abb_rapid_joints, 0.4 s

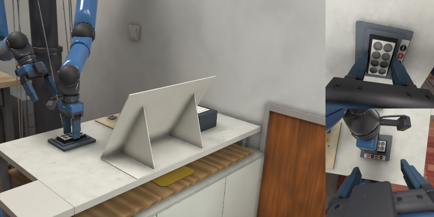R joints -16 1 107 15 -79 -26, 511 -32 174, 39 37 -84, 69 -73 0, 94. L joints -18 32 45 0 -77 134, 579 55 39, 0 1 -100, -90 -43 0, 53. Torso joints 815. Base. Camera 1901 -62 562, -90 32 -31, 33 94 4
T_ROB_R: MoveAbsJ [-16.3,1.3,107.0,14.7,-79.2,-26.1], vmax, fine, tool0;
T_ROB_R: g_MoveTo 94.0;
T_ROB_L: MoveAbsJ [-18.0,32.0,44.7,-0.4,-76.8,133.6], vmax, fine, tool0;
T_ROB_L: g_MoveTo 53.3;
Set_torso [815.2];
Set_base [0.0,0.0,0.0];

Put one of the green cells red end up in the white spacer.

T_ROB_L: MoveAbsJ [-18.1,31.5,46.8,-0.5,-78.3,133.6], vmax, fine, tool0;
Set_base [0.1,-0.1,0.0];
